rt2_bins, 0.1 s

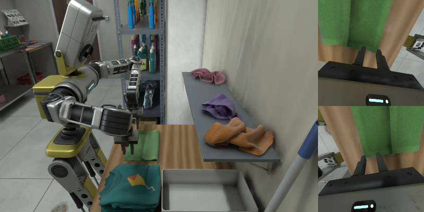R 280 -87 879, 0 12 -99, 100 0 0, 30. L 279 147 879, 0 -5 -100, -100 0 0, 31. Base. Camera 462 -931 1559, -3 89 -45, 100 3 -1

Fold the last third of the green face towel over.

0 127 129 122 128 128 128 186 127 128 122 130 129 129 183 128 128 128
